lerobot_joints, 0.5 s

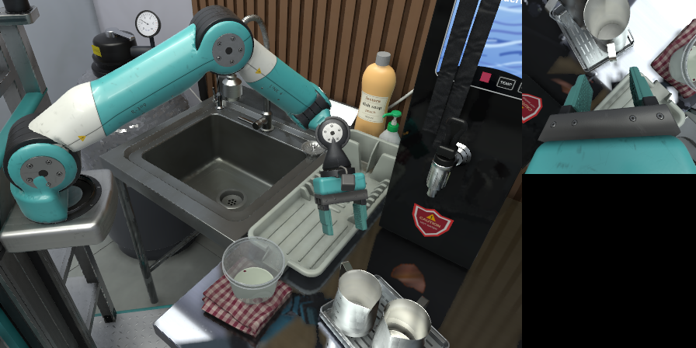R joints -13 59 83 48 35 70, 762 -153 959, 4 -61 -79, -100 -7 0, 60. Torso joints 759. Camera 515 -694 1554, 11 77 -63, 99 -14 0
{"j1.pos": -13.0, "j2.pos": 58.9, "j3.pos": 82.5, "j4.pos": 47.6, "j5.pos": 34.6, "j6.pos": 69.7, "grip.pos": 64, "t1.pos": 758.7}

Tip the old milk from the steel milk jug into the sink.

{"j1.pos": -10.8, "j2.pos": 61.1, "j3.pos": 83.7, "j4.pos": 45.2, "j5.pos": 31.2, "j6.pos": 71.2, "grip.pos": 47, "t1.pos": 758.7}
